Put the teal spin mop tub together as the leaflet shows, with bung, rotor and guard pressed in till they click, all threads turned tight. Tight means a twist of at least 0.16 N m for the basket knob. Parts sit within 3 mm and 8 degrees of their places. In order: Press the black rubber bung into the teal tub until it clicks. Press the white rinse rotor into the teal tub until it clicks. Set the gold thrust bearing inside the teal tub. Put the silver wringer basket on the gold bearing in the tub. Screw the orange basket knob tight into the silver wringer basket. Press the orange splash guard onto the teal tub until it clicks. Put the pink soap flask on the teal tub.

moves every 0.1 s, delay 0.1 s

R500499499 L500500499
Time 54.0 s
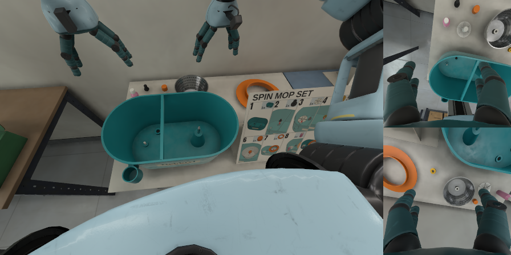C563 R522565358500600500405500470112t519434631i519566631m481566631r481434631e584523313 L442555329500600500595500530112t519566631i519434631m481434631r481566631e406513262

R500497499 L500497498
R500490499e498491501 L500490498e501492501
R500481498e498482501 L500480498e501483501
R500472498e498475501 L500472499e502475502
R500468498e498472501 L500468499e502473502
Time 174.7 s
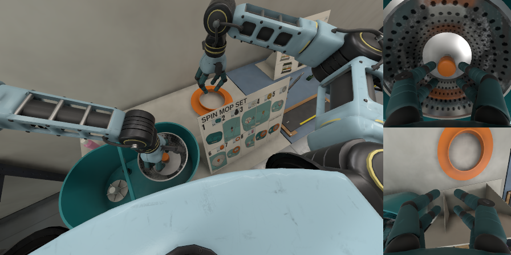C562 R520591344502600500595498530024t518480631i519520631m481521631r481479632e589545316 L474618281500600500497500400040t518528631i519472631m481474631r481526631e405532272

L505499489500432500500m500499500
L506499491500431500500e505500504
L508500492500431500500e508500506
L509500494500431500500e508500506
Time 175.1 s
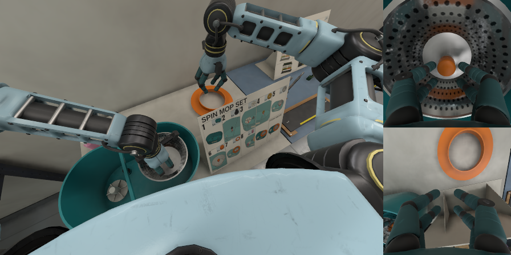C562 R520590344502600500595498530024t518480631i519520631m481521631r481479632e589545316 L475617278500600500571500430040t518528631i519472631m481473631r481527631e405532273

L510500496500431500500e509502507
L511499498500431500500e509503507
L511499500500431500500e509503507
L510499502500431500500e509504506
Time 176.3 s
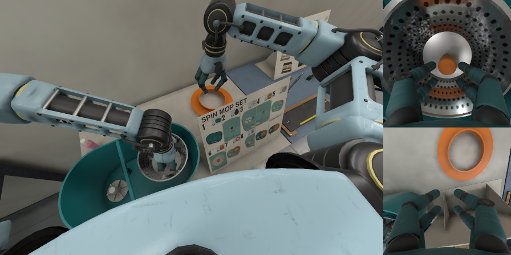C562 R520590344502600500595498530024t518480631i519520631m481521631r481479632e589545316 L483617282500600500486500599040t518528631i519472631m481473631r481527631e412534278

L493500507500431500500e493500496
L492500506500431500500e494499496
L491499505500435500500
L493499503501454500500
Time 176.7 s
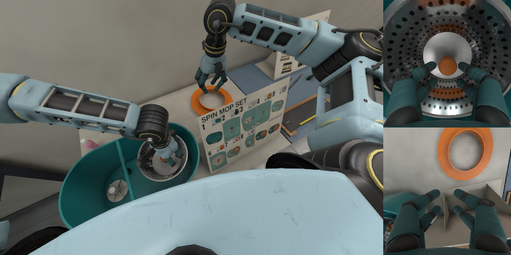C562 R520590344502600500595498530024t518480631i519520631m481521631r481479632e589545316 L481617285500600500418500557040t518528631i519472631m481473631r481527631e411533277

hold
L499500499500492500500
hold
hold
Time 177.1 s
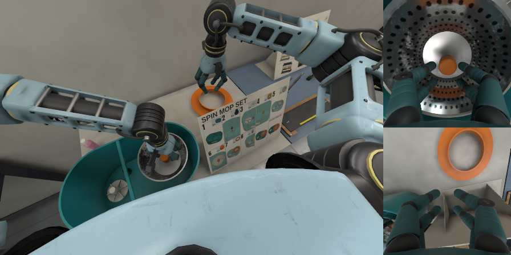C562 R520590344502600500595498530024t518480631i519520631m481521631r481479632e589545316 L479617286500600500402500520040t518528631i519472631m481473631r481527631e409533276

hold
L500499499500502500500t500490500i500510500m500510500r500490500
L500499499500504500500t500492498i500514497m500513497r500487497
L501500499500507500500t500497500i500504500m500503500r500497500
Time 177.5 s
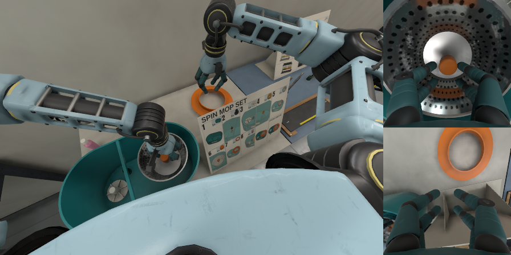C562 R520590344502600500595498530024t518480631i519520631m481521631r481479632e589545316 L479617286500600500402500521032t518524631i519476631m481476631r481524631e409533276

L502500498501512500500t500502500m500504500r500496500
L504500497501525500500t500487496i500519493m500516494r500484494
L505500495500540500500t500473488i500538479m500536480r500465480
L506500493500554500500t500464480i500549464m500544466r500456466
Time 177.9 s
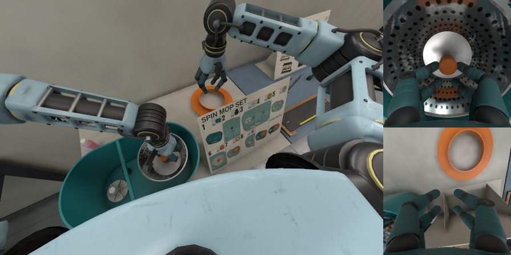C562 R520590344502600500595498530024t518480631i519520631m481521631r481479632e589545316 L480617286500600500408500540026t518522630i519480631m481488628r481512628e410533276

L507499491500563500500m500532474r500468474e505498503
L506499489500567500500t500466481i500548463
L504499488500568500500m500531475
L501499487500569500500i500548464
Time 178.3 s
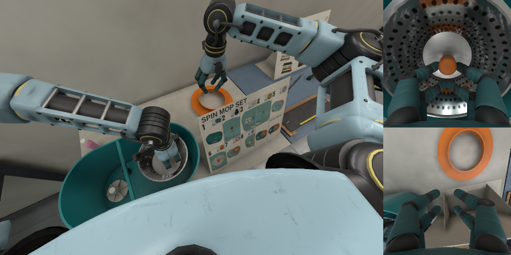C563 R520590344502600500595498530024t518480631i519520631m481521631r481479632e589545316 L482617283500600500460500591024t518521629i519481630m481495625r481504625e412533277

L499500487501569500500
L497500487501569500500e498497498
L495500488501569500500e497496497
L493499490500569500500t501466482m500530475r500470476e495497496
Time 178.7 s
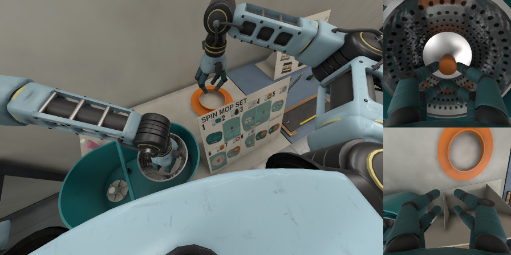C563 R520590344502600500595498530024t518480631i519520631m481521631r481479632e589545316 L482617279500600501540499592024t518521629i519481630m481495625r481505625e411534277

L491499491500568500500e492497494
L490500494500568500500
L489500496501569500500t500467482i500547465m500530476
L488500498501569500500
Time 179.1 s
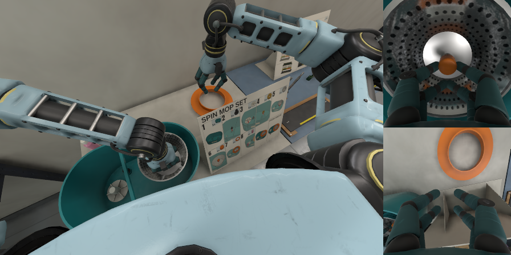C562 R520590344501600500595498530024t518480631i519520631m481521631r481479632e589545316 L479617277500600500595500533024t519521629i519481630m481495625r481505625e409532276

L488500500501569500500
L489499503500569500500e491497492
L490499505500569500500e493497493
L492499507500569500500t499467483r500471477e493496494
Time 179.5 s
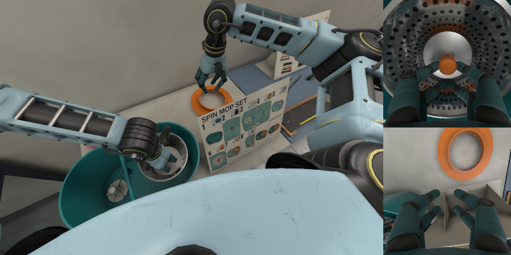C562 R520590344502600500595498530024t518480631i519520631m481521631r481479632e589545316 L475618277501600500588500452024t519521629i519481630m481495625r481505625e406532273

L494500508500569500500
L496500509500569500500
L498499510500569500500
L500499510500569500500e501500501
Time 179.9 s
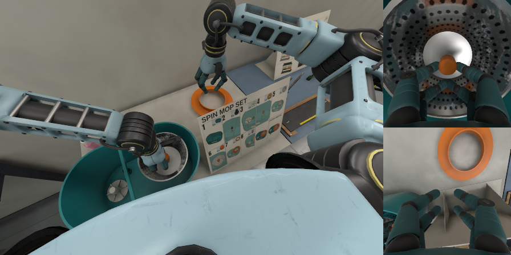C562 R520590344502600500595498530024t518480631i519520631m481521631r481479632e589545316 L473618280500600500524500403024t518521630i519481630m481495625r481505625e404531271

L502500510500569500500e503500503
L505500509500569500500e504499504
L507499508500569500500e505500505
L508499506500569500500e508502506
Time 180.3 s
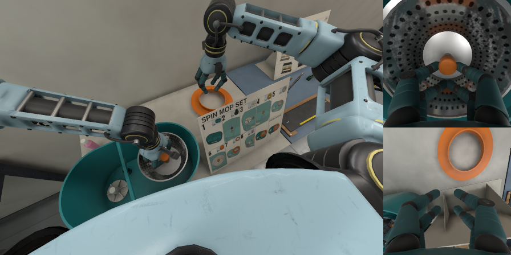C562 R520590344502600501595498530024t518480631i519520631m481521631r481479632e589545316 L474618284500600500445500417024t518521630i519481630m481495625r481505625e405531272

L509499504500565500500e509502507
L507499502500546500500
L504499500500524500500
hold
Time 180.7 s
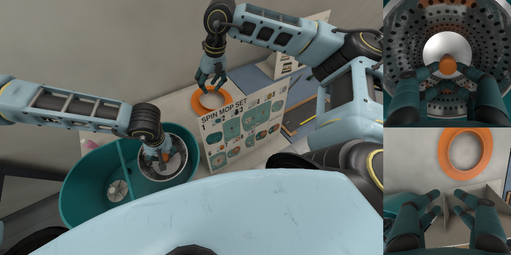C563 R520591344502600500595498530024t518480631i519520631m481521631r481479632e589545316 L477618286500600499405500470024t518521630i519481630m481495625r481505625e408532274

Lt500469485i500545469m500527480r500473480
Lt500475490i500539477m500521487r500479487
Lt500480493i501531484m500514493r500486493
Lt500484495i501525489m500508496r500492496
Lr500492496
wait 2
L499499498500499500500t500492498i500513496m500504498r500496498
L499499498500497500500t500501500i500501500m500501500r500500499
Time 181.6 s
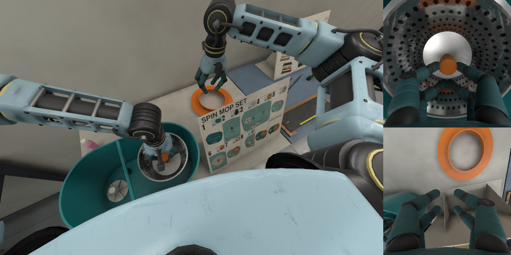C563 R520591344502600500595498530024t518480631i519520631m481521631r481479632e589545316 L477618286500600499404500473025t518522630i519480630m481494626r481505626e408532275

L499499498500493500500t500502500i500498500m500498500r500502500
L498499498500488500500t500504500i500496500m500496500r500504500
L495500497500475500500t500506500i500494500m500487502r500512502
L493500496500460500500t500507501i500494500m500485504r500515504
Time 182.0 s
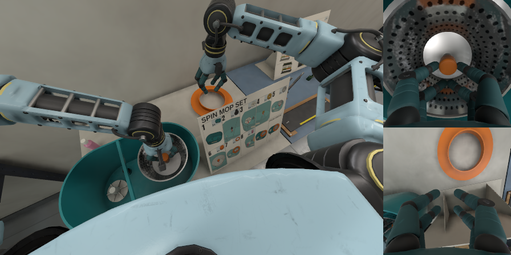C563 R520591344502600500595498530024t518480631i519520631m481521631r481479632e589545316 L477618286500600499406500466031t518524630i519478631m481492627r481508626e408532274

L492500494500446500500t500503501i500496500m500485504r500515504
L492500492500437500500t500499500m500489502r500511503e491497493
L493500489500433500500m500493501r500507502
L495500488500431500500
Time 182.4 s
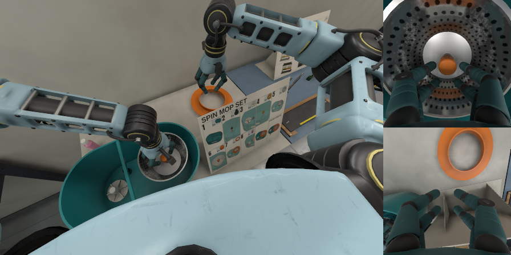C562 R520591344502600500595498530024t518480631i519520631m481521631r481479632e589545316 L474618284500600499439500421041t518529631i519473631m481477630r481523630e405532273

L498500487500431500500
L500500488500431499500r500502500
L503500488500431499500e500499500
L505500489500431500500r500501500e504498503
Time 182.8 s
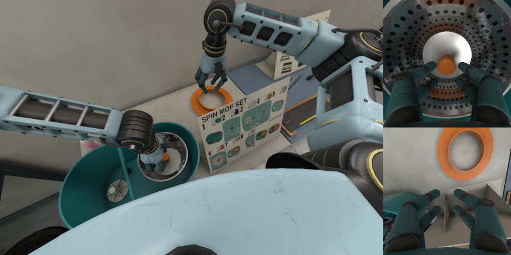C562 R520590344502600500595498530024t518480631i519520631m481521631r481479632e589545316 L473617280501600500517500401039t518528631i519472631m481473631r481527631e403532271

L507500489500431500500e506498505
L508499491500431500500e507501506
L510499493500431500500e508502507
L511500496500431499500e508503507
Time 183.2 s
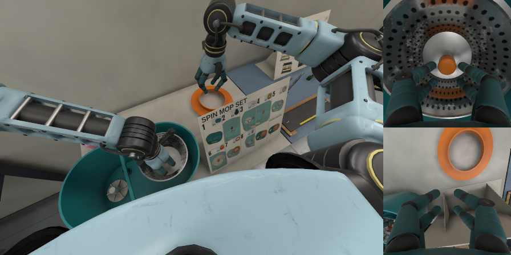C562 R520590344502600500595498530024t518480631i519520631m481521631r481479632e589545316 L475618277501600501584500446039t518528631i519472631m481473631r481528631e405531273

L511500498500431499500e509503507
L511500500500431499500e509503507
L510500502500431500500e510504508
L509500504499432500500e509504507
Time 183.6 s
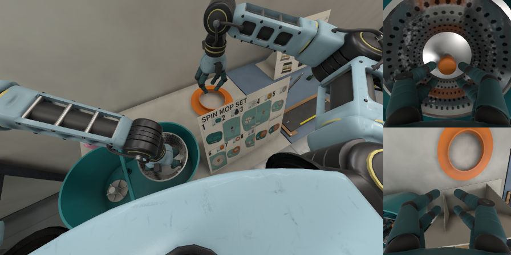C562 R520590344502600500595498530024t518480631i519520631m481521631r481479632e589545316 L479617277501600501597499526039t518528631i519472631m481473631r481528631e409532275

L508500506500432500500e507503506
L507500508500431499500e506503504
L504499509500431499500
L502499510500431500500
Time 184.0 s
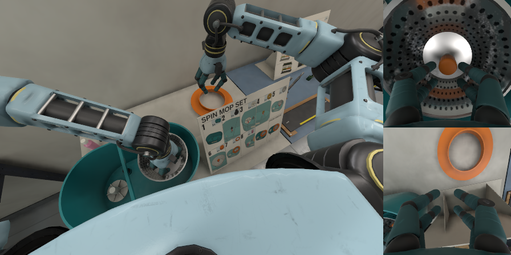C562 R520591344502600500595498530024t518480631i519520631m481521631r481479632e589545316 L482618279500600501546499589039t518528631i519472631m481473631r481528631e412533277

L499500510500431500500
L497500510500431500500
L495500509500431499500e495500497
L494500508500431499500
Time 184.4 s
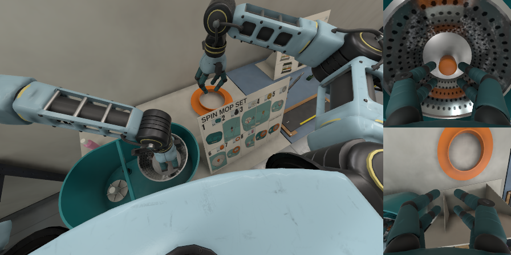C562 R520590344502600501595498530024t518480631i519520631m481521631r481479632e589545316 L482618283499600501466499594039t518528631i519472631m481473631r481528631e412535278

L492500506500431500500
L490500504500435500500
L492500502500454500500
hold
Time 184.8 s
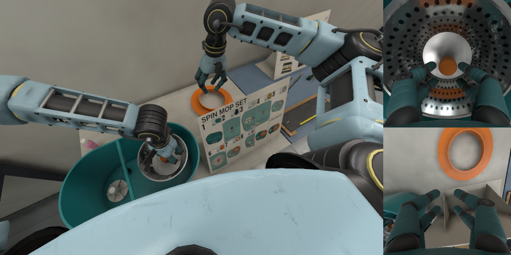C562 R520590344501600500595498530024t518480631i519520631m481521631r481479632e589545316 L480618285500600500408500539039t518528631i519472631m481473631r481528631e409534276

hold
L500499499
L500499499500500500500
hold
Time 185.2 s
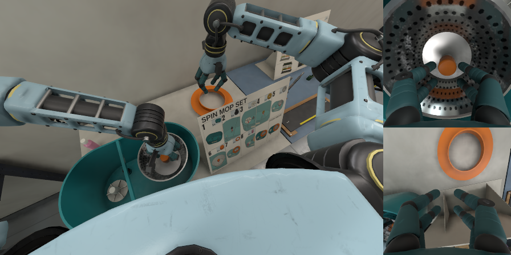C562 R520590344502600500595498530024t518480631i519520631m481521631r481479632e589545316 L479618286500600500402500519039t518528631i519472631m481473631r481528631e408535276

L500500499500501500500t501490500i500510500m500509500r500490500
L500500499500502500500t501492499i500513497m500513498r500486497
L501500498500505500500t500497500i500504500m500503500r500496500
L501499498500508500500t500501500m500504500r500496500
L503499498500518500500t500487496i500519493m500516494r500484494
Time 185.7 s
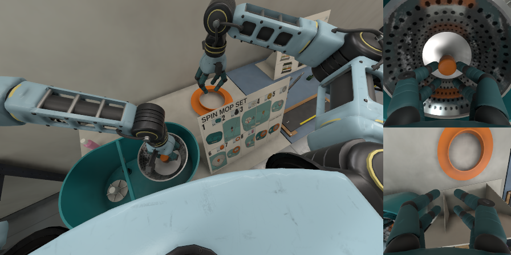C562 R520590344502600500595498530024t518480631i519520631m481521631r481479632e589545316 L479618286500600500402500521029t519523631i519478631m481482630r481518630e409535276

L505500497500533500500t500473488i500538479m500535480r500464479e505498503
L506500495500548500500t500464480i500549464m500544466r500456465e505497503
L507500493500559500500i500547465m500532474r500468473
L507500491500565500500m500531476r500469476
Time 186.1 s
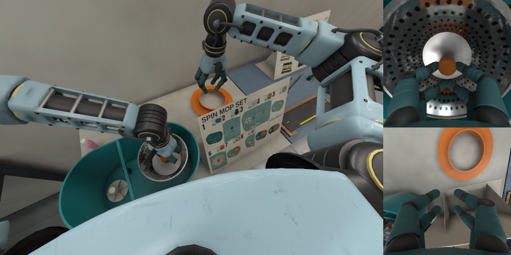C562 R520590344502600501595498530024t518480631i519520631m481521631r481479632e589545316 L480618285500600500415500553025t519520630i519480630m481495625r481505625e410534277

L506500489500568500500t500467482i500547466m500530476r500470476
L504500488500569499500m500530477r500470477
L502500488500569499500e501498500
L499500488501569499500t499468483i500546468m500529478r500471477
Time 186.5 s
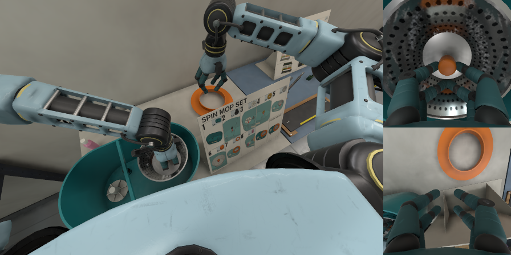C563 R520590344502600500595498530024t518480631i519520631m481521631r481479632e589545316 L482618282500600500479500598024t519520630i519480630m481495625r481505625e412535278

L497500488501569500500
L495500489501569500500
L494500491500569500500t500469484i500545469m500528478r500472478
L492500492500569500500e493497495
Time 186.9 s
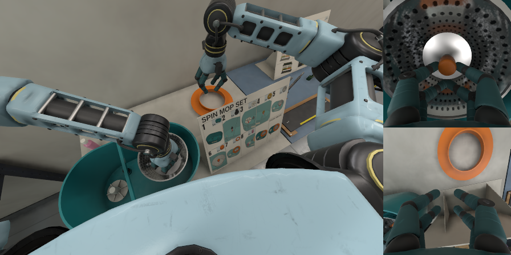C562 R520590344502600500595498530024t518480631i519520631m481521631r481479632e589545316 L482618279500600500558500582024t518520630i519480630m481495626r481505626e411534277

L491500494500569500500i500545470m500528479e492496494
L490500496500569500500r500472479e490495493
L490500498500569500500
L490500500500569500500
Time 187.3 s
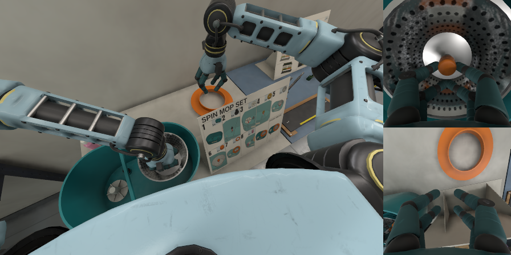C562 R520590344502600500595498530024t518480631i519520631m481521631r481479632e589545316 L479618277500600500599500513024t518520630i519480630m481495626r481505626e409533275

L490500502500569500500
L491500505500569499500
L493500506500569500500e493498495
L494500508500569500500t500470485i500544471m500527480r500473480e497498497
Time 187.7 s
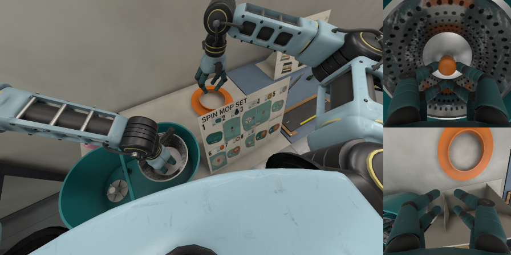C563 R520590344502600500595498530024t518480631i519520631m481521631r481479632e589545316 L475618278500600500576500435024t518520630i519480630m481495626r481505626e405532273

L496500509500569500500e498497498
L498500509500569500500
L500500509500569500500
L502500509500569500500
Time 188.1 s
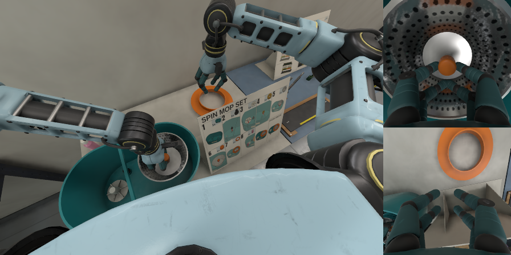C562 R520590344502600500595498530024t518480631i519520631m481521631r481479632e589545316 L473618281500600500504500400024t518520630i519480630m481495626r481505626e404532272

L504500508500569500500
L506500507500569500500e508500506
L508500506500569500500
L507500504500557500500
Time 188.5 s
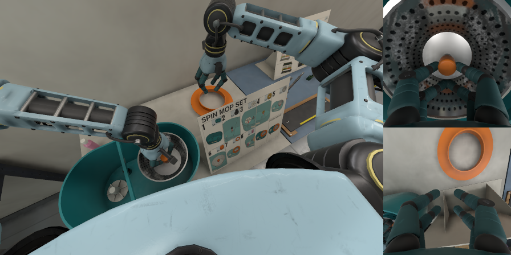C563 R520590344502600501595498530024t518480631i519520631m481521631r481479632e589545316 L475618284500600500429500429024t519520630i519480630m481495626r481505626e405533273

L504500501500535500500
hold
hold
hold
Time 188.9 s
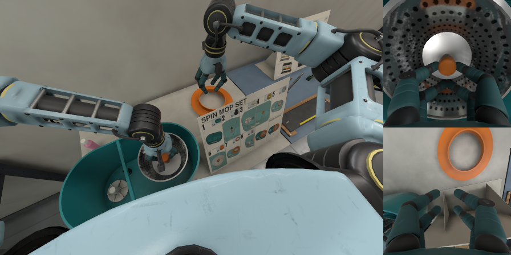C562 R520591344502600501595498530024t518480631i519520631m481521631r481479632e589545316 L477618286500600499404500473024t519520630i519480630m481495626r481505626e407533275

hold
L499500499501499500500t500477490i500536481m500521486r500479486
L499500499501497500500t500492498i500513496m500508496r500492496
L498500499500493500500t500501500i500499500m500499500r500501500
L498500498500488500500t500503500i500497500m500497500r500503500
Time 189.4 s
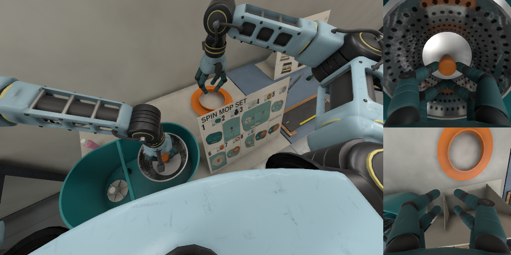C562 R520591344501600500595498530024t518480631i519520631m481521631r481479632e589545316 L477618286500600500404500472025t519520630i519479631m481495626r481505626e407533275

L496500497500475500500t500505500i500496500m500495500r500505500
L494500496500460500500t500507501i500494500m500486503r500515503
L493500493500445500500t500507501i500494500m500484504r500516504e494497495
L493500491500436500500t500502501i500497500m500485504r500515504e495497495
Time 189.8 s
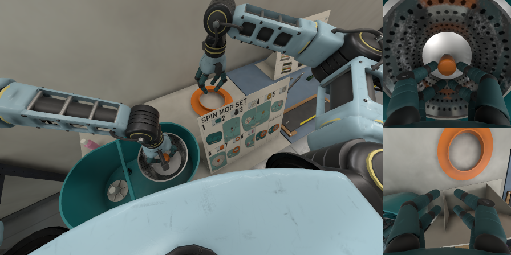C562 R520591344502600500595498530024t518480631i519520631m481521631r481479632e589545316 L475618285500600500415500448035t519526630i519475631m481489627r481511627e406533274

L494500489500431500500m500490502r500510502e495497495
L496499489500429500500i500501500m500494501r500506501
L499499488500428500500
L501500488500428499500m500498501
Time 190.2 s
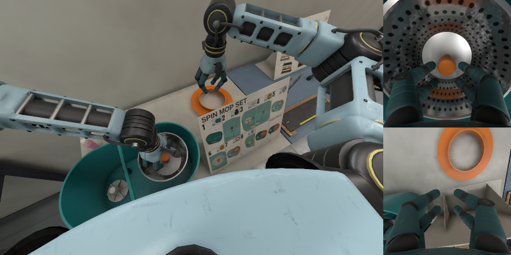C562 R520590344502600500595498530024t518480631i519520631m481521631r481479632e589545316 L474618282500600500478500402040t519528631i519472631m481475630r481525630e404532272

L503500488500428499500
L505500489500428500500e505501504
L507500490500429500500e506500505
L509500492500429500500e509501507
